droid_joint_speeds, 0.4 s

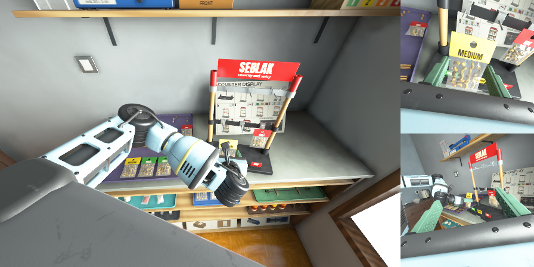R joints -4 46 29 109 146 -69 106, 362 -366 293, 40 90 18, 91 -40 -1, 101. L joints 92 15 -111 112 13 -103 -62, 498 60 147, 90 20 -40, 22 -97 2, 67. Torso joints 503. Base. Head 21 42. Camera 111 29 585, 69 26 -67, 35 -94 0

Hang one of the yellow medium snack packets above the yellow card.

[0.00, 0.00, 0.00, 0.00, 0.00, 0.00, 0.00, 0.08, -0.07, -0.39, -0.30, -0.68, -0.55, 0.04, 0.09, 0.48, 0.000, 0.000, 0.000, 0.000, 0.00, 0.00]
